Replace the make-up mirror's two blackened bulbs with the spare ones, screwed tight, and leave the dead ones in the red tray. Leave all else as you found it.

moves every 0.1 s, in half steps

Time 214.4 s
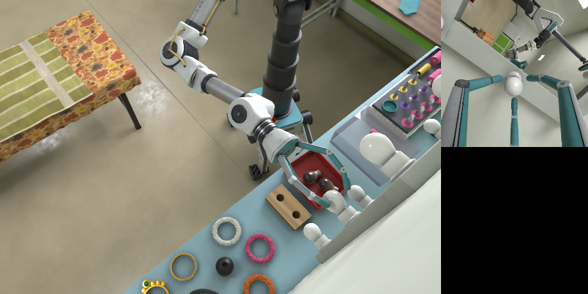C562 R554688316563500422510401508062t500462700i533519700m468518699e457711445

R503498503412498607500
R503498503412498607500
R501496504410498608500
R501498504410500608500
R501496504410500608500
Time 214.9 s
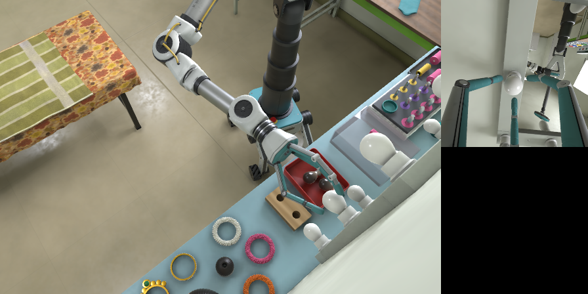C562 R553688316563500423574471561062t500462700i533519700m468518699e453703443

R503498503412500607500
R503496503412498607500
R503496503410498608500
R501496504410500608500
R503498506410500608500
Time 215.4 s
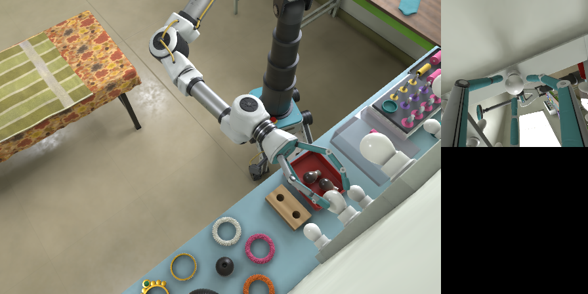C562 R554688316564500423557568547062t500462700i533519700m468518699e452699442

R503496503410500608500
R503494503410498608500t500502500i498498500m502499501
R503496503410500608500t500505499i495496499m505497500
R504496504413500605500t500503500i498499500m501499500
R504496504419500600500t500503499i496498499m503498499
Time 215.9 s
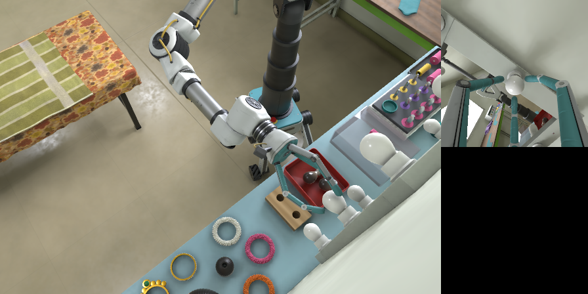C562 R553689316563500423483598486054t500466699i529517699m471517699e452699441

R504494504427500588500t500508499i490494498m510494498
R503496506444500568500t500501500i499500500m501500500
R504496507461500548500t500507499i492495499m508496499
R504492507479500527500t500498501i502501501m497502501
R506492506490500513500m498501501
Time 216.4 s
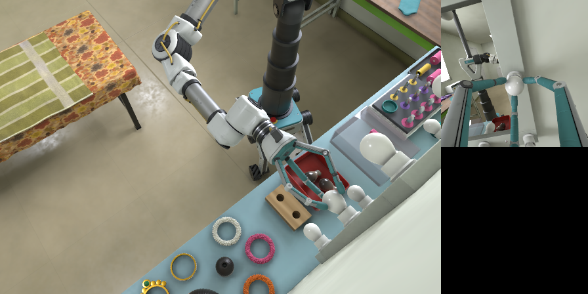C562 R553689316563500422442567453042t500472699i524514699m477513699e453702442

hold
Rt500503500i498499500m502499500
Rt500505500i496497500m504498500
Rt500505500m504498500
Rt500505500i501500500m500501500
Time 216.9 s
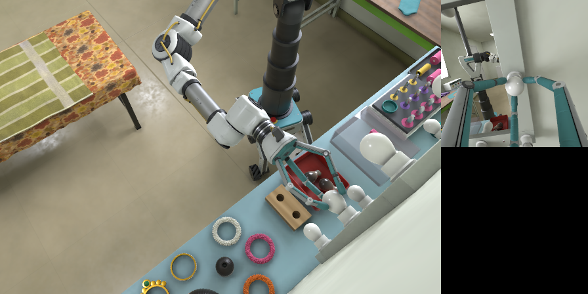C562 R553689316563500423441565452042t500475700i525514700m476514700e454702442

Rt500504499i495497499m505497499
Rt500511496i485491495m515491495
Rt500518494i475485491m525485491
Rt500520493i473484490m527485490
Ri473485490m526486491
Rm525487491
hold
Rm526487491
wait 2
R504494507528500466500
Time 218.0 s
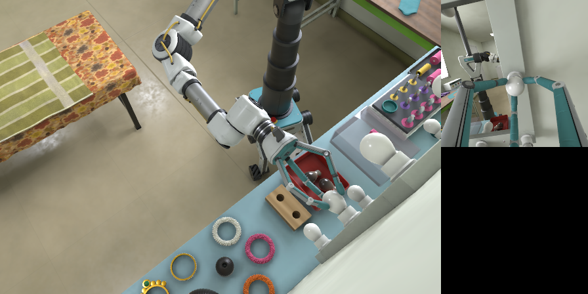C562 R554689316563501423441566453037t500476698i523513699m478512699e453702442

R504494507556500432500
R503494506576500406500
R503496506583500399500
R503496506585500396500
R504496507585500396500
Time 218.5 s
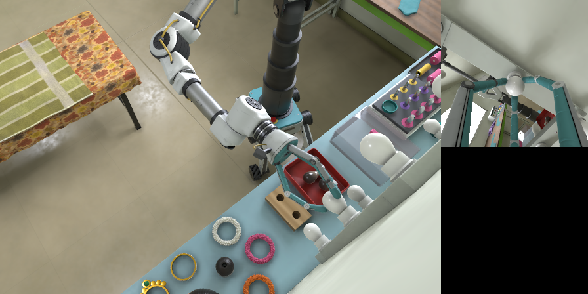C562 R554688316564500423502600502037t500476698i524512699m479512699e452699441

R504496507585500396500i472487490m525487491
R504496507585500396500
R504498507585500396500
R504498507585500396500
R506498508585500396500
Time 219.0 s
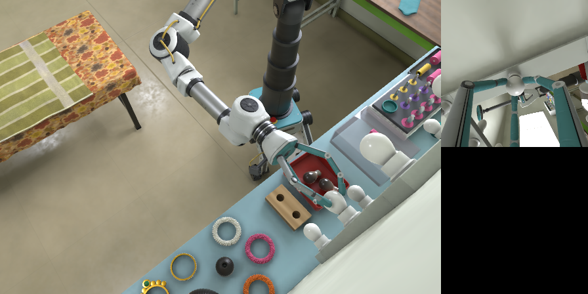C562 R553688315563500423566552554037t500476698i524513699m479512699e452699441

R506498508585500396500
R506498508585500396500
R506498508585500396500i471487490
R506498508584500398500
R507496510584500398500
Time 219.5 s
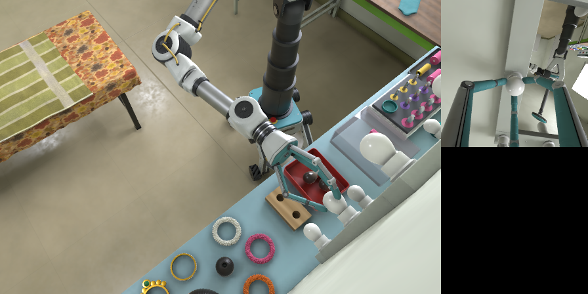C562 R553688315563500422570457557037t500476698i523513699m478512699e453703442

R507496510585500396500
R507496510585500396500
R507494510585500396500
R507494510585500396500t500519495m527489491
R507494510585498396500
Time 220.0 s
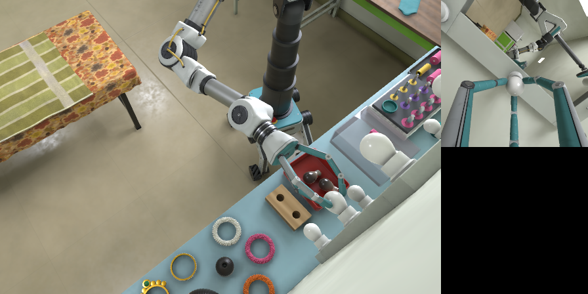C562 R553689315563500422510401508037t500476699i522513699m478512699e457710444

R507494510585500396500
R506492508585500396500
R506492508585500396500
R506492508584500398500
R506492508584500398500
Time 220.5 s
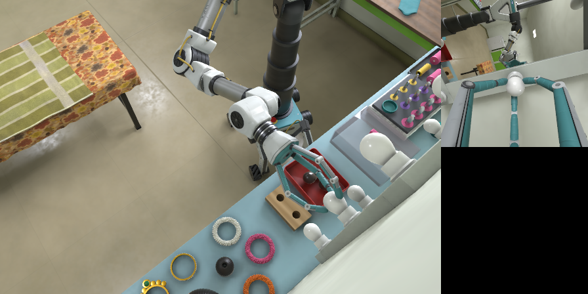C562 R554689315563501422441435452037t500477699i522514699m478513699e466721446

R504492507585500396500i474485490m528489490
R504492507583500399500e572550509
R503492506570500412500e565540508
R503492506556500429500
R501492504548500440500t500516495i471486490m526485490
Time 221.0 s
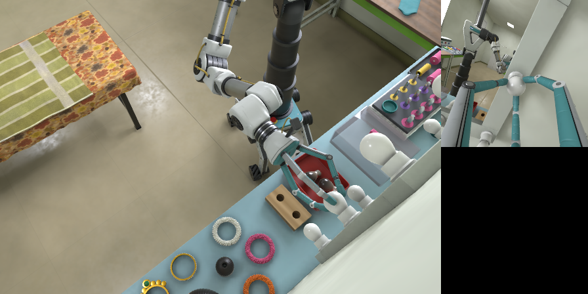C562 R554689315563501423423513437038t500478698i525513699m481516699e481731448

R501492504545500446500
R501492504543500447500i469489490m523482491
R501492504541500450500
R501492504532500459500t501516495i468491490m521481491
R501494504524500470500
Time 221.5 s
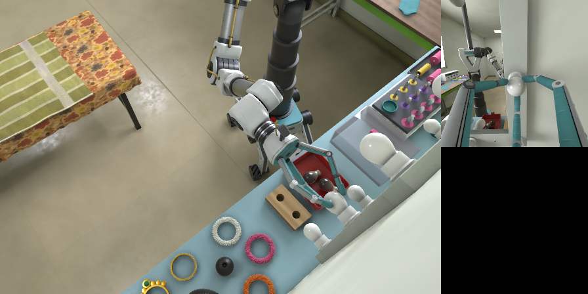C562 R554688315564500423436556447037t500478698i525510699m481519699e492735449

R500496503520500477500i466493489m521476490
R501496504517500480500t501515496i466496490m520474490
R501496504500500500500t501515496i465498490m519472490
Rt501515496i465500489m518471490
Rt501515496i464501489m517470490
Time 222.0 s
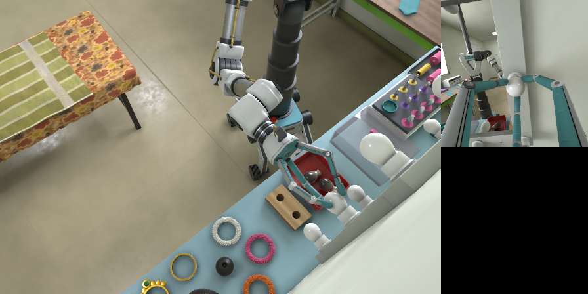C562 R554688315564500423439560449037t500478698i524509699m481519699e494736449

hold
Rt501515496i465501489m518469490
Rt501514496i467498490m519472490
R503498506500500500500t501507498i485497496m510488496
R503498506499500501500t500499500i501500500m500501500
R503498506497500503500i501501500m499500500
R501498504497500503500t500498500i501501500m498500500
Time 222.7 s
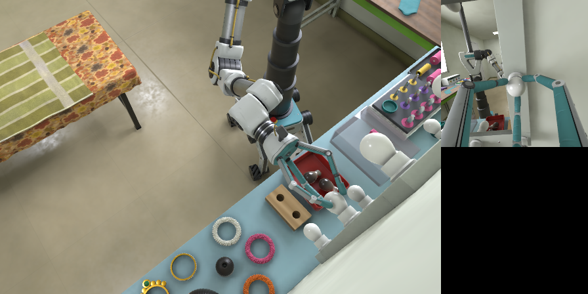C562 R554688316564500423437558448041t500477698i527510699m479521699e493736449

R493498513497500503500t500498500i500501500m498500500
R479498530t500497500i501502500m497501500
R468498544494500506500t500490501i506507500m491501500
R461496551489500514500t500484501i511510500m486502500
R458496557479500524500t500482501i512510500m485503500
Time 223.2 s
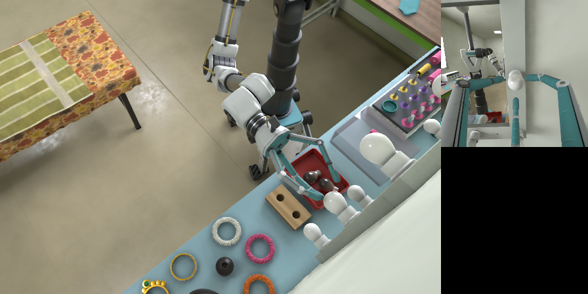C562 R549688322564500423434552446065t500462699i535519699m467522699e488738453

R451496564472500534500m490502500
R448498567468500538500i503503500
R451496564469500537500
R462496553473498530500
R473496541480498523500
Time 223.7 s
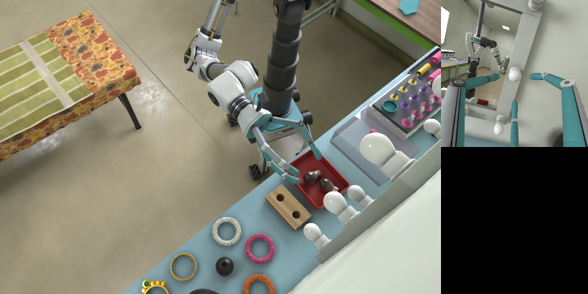C562 R538688335564500423425522438079t500454699i540523699m460523699e471737464

R485498527487498516500
hold
hold
R501496504
hold
hold
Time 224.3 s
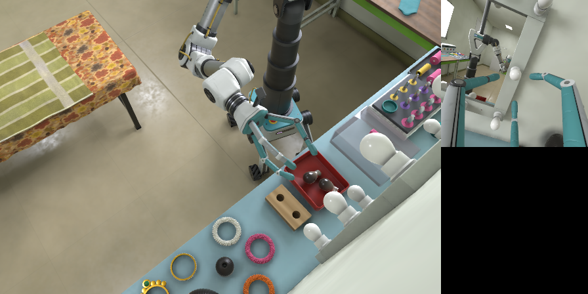C562 R537688337564500423424516437079t500454699i540523699m460523699e466736467

hold
hold
R501498501
R499500501
hold
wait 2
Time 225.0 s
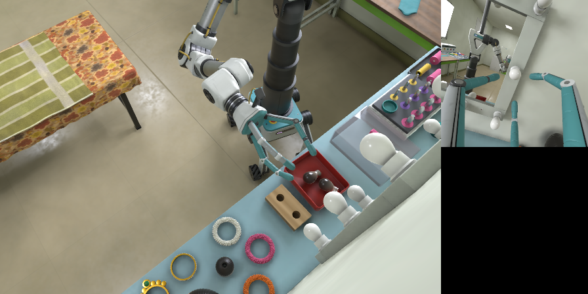C562 R536689337564500423424516437079t500454699i540523699m460523699e465736467

hold
hold
hold
hold
hold
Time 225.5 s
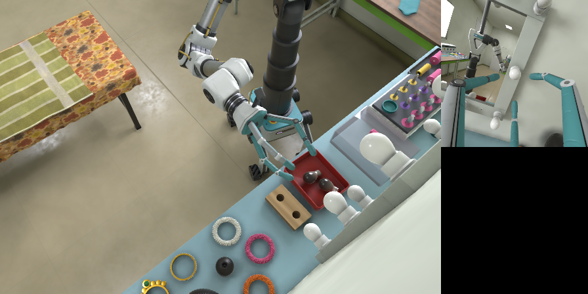C562 R536689337564500423424516437079t500454699i540523699m460523699e465736467

hold
hold
hold
hold
hold
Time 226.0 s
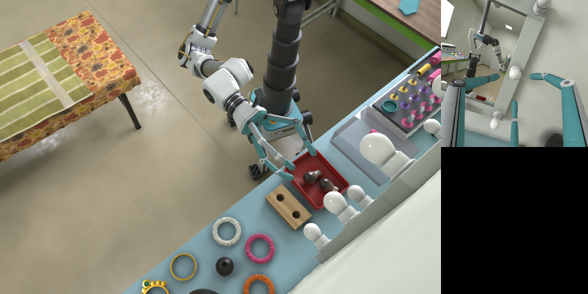C562 R536689337564500423424516437079t500454699i540523699m460523699e465736467

done
